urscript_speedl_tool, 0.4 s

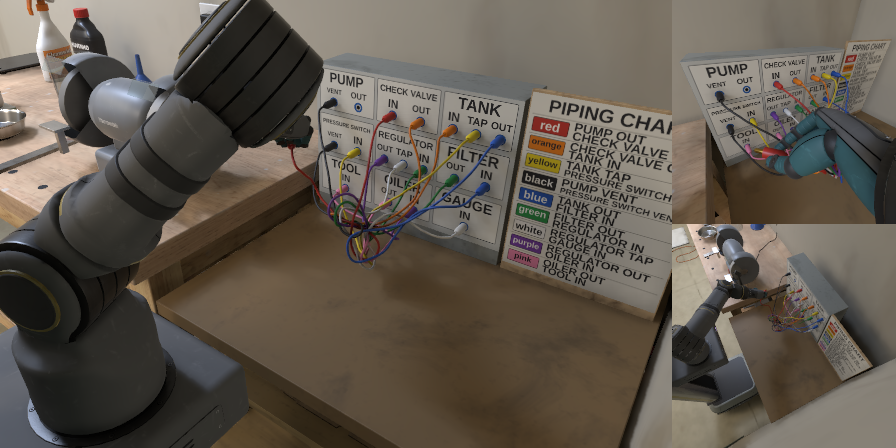R -74 332 818, -5 72 69, 100 0 7, 3, tips 14 28 105, 13 48 106, 6 38 52. Base. Camera 550, 0 51 86, 100 1 0

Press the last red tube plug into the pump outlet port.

speedl(in_tool([0.000, 0.002, 0.000, 0.00, 0.00, 0.00]), a=5)
rq_move(255)
set_thumb([-0.004, -0.028, 0.014])
set_index([-0.005, 0.028, 0.015])
set_middle([0.000, 0.000, 0.000])
set_base([0.000, 0.000, 0.000])
